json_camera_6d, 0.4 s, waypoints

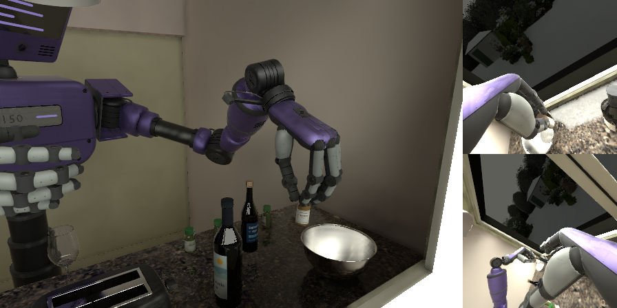R -363 -19 582, 66 -18 73, 75 30 -60, 168, tips 26 -18 216, 37 182 218, 7 183 219, -22 184 213, -49 181 180. L 179 103 748, 3 98 20, -66 -13 74, 13, tips 28 -59 216, 37 -94 218, 6 -103 220, -22 -94 213, -48 -98 191. Camera 525, -1 -97 -24
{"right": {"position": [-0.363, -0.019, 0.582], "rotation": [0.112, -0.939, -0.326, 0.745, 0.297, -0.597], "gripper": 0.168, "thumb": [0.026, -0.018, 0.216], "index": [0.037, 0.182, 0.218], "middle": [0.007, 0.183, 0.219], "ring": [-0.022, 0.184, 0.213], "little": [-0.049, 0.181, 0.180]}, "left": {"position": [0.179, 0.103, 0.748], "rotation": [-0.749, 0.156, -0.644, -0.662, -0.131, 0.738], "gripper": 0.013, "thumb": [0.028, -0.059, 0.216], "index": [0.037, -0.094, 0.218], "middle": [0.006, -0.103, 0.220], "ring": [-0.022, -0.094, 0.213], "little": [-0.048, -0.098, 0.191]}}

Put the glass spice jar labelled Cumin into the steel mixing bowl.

{"right": {"position": [-0.363, -0.019, 0.583], "rotation": [0.111, -0.939, -0.325, 0.748, 0.294, -0.595], "gripper": 0.168, "thumb": [0.026, -0.018, 0.216], "index": [0.037, 0.182, 0.218], "middle": [0.007, 0.183, 0.219], "ring": [-0.022, 0.184, 0.213], "little": [-0.049, 0.181, 0.180]}, "left": {"position": [0.262, 0.137, 0.778], "rotation": [-0.730, 0.169, -0.662, -0.680, -0.088, 0.728], "gripper": 0.000, "thumb": [0.025, -0.076, 0.211], "index": [0.037, -0.090, 0.217], "middle": [0.008, -0.089, 0.214], "ring": [-0.022, -0.094, 0.213], "little": [-0.048, -0.098, 0.191]}}
